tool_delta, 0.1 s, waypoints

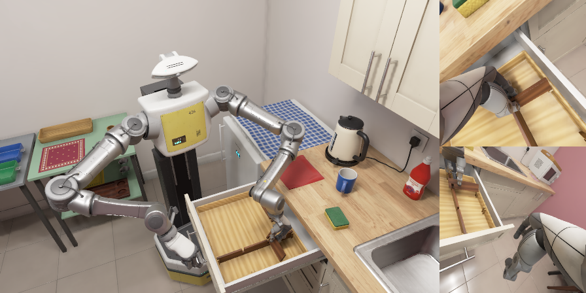R -168 1014 615, 0 100 0, 84 1 -54, 33, tips 14 17 124, 16 85 125, 7 47 80, -11 43 71. L 176 1124 776, -41 90 -17, -84 -44 -31, 3, tips 17 -39 134, 26 -59 136, 7 -59 135, -11 -47 60. Base. Camera 1955, -3 61 79, 100 6 0

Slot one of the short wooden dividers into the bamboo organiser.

R499500500501500500499t500500500i500499500m500500500r500500500 L501500507506500500497t499487496i498508497m499507497r500501500 B500500499
